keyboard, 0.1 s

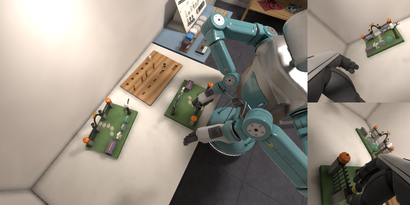R 246 821 392, -3 100 0, -97 -3 -23, 28, tips 15 26 125, 21 69 126, 4 68 125. L 168 618 151, 0 100 0, 100 0 9, 96, tips 15 12 123, 21 -106 124, 4 -106 125. Base. Camera 941, -2 89 45, 100 2 0

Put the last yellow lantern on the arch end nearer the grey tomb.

R> z16
